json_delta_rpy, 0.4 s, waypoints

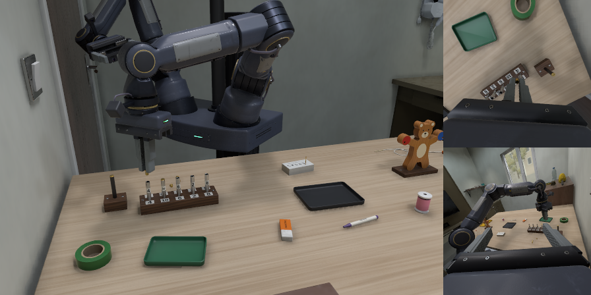R 352 -70 314, 18 98 -10, 96 -20 -22, 110. L 582 250 116, 4 0 -100, 17 -98 0, 8. Camera 1034 776 426, -75 -54 -37, -58 81 -2

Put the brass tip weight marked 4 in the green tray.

{"right": {"position": {"x": 0.2, "y": 0.1, "z": -0.1}, "rotation": {"roll": 0.0, "pitch": -0.1, "yaw": 0.0}}, "left": {"position": {"x": 74.8, "y": 114.5, "z": -14.4}, "rotation": {"roll": 4.0, "pitch": -20.5, "yaw": -0.6}, "grip": 0.05}}
